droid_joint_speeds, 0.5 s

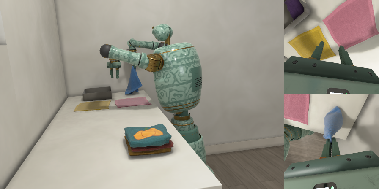R joints 118 28 -90 86 148 -125 29, 536 -137 1057, -1 -2 -100, 96 -28 0, 4. L joints 125 37 -105 102 -105 105 -62, 500 172 1011, 0 1 -100, -100 0 0, 47. Torso joints 253. Base. Camera -823 1613 1282, 58 -79 -22, -81 -58 -6

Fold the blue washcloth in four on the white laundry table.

[0.16, -0.09, 0.07, -0.18, 0.30, -0.29, -0.36, 1.00, 0.00, 0.00, 0.00, 0.00, 0.00, 0.00, 0.00, 0.58, 0.000, 0.000, 0.000, 0.000]
